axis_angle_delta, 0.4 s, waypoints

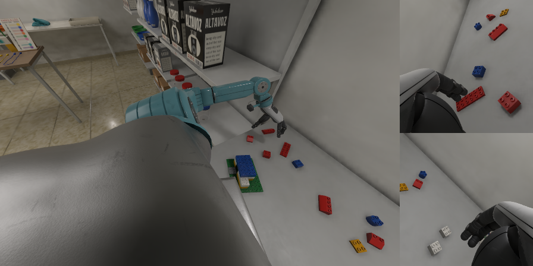R 469 -300 237, 0 0 -100, 96 29 0, 51, tips 15 14 124, 21 80 125, 4 79 125. L 491 430 115, -2 -1 -100, -79 61 1, 96, tips 15 13 123, 23 -105 125, 6 -106 126. Base. Head 78 49. Camera 91 76 584, 14 65 -75, 98 -21 0

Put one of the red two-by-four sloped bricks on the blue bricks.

right position: 0.0 0.0 0.0; gripper: 5.1; thumb: 0.0 -0.1 0.0; index: 0.0 0.0 0.0; middle: 0.0 0.0 0.0
left position: 7.5 5.4 -0.4; rotation: 0.02 -0.02 1.00 27.7; thumb: 0.0 -0.1 0.1; index: 0.0 0.0 0.0; middle: 0.0 0.0 0.0
base: 0.0 0.0 0.0
